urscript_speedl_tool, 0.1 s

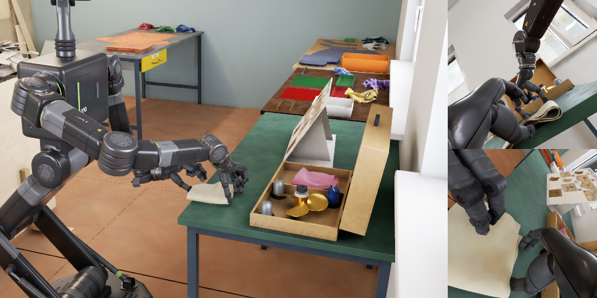R 47 738 1506, 22 97 -9, 39 0 92, 60, tips 15 9 124, 24 84 125, 6 84 125, -10 40 66, -21 39 59. L -72 719 1538, 82 48 -32, -44 88 17, 44, tips 15 -16 125, 24 -75 125, 6 -75 125, -10 -40 66, -21 -39 60. Base. Camera 1556, 1 36 93, 100 -2 0

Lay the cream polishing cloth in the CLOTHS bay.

speedl(in_tool([0.000, 0.000, 0.000, 0.00, 0.00, 0.00]), a=5) # right
rq_move(96) # right
set_thumb([0.000, 0.000, 0.000]) # right
set_index([0.000, 0.000, 0.000]) # right
set_middle([0.000, 0.000, 0.000]) # right
set_ring([0.000, 0.000, 0.000]) # right
set_little([0.000, 0.000, 0.000]) # right
speedl(in_tool([0.002, -0.005, 0.011, 0.00, 0.00, 0.00]), a=5) # left
rq_move(179) # left
set_thumb([-0.001, -0.043, -0.008]) # left
set_index([0.000, 0.024, -0.010]) # left
set_middle([0.000, 0.022, -0.010]) # left
set_ring([0.000, 0.000, 0.000]) # left
set_little([0.010, 0.000, 0.000]) # left
set_base([0.000, 0.000, 0.00])
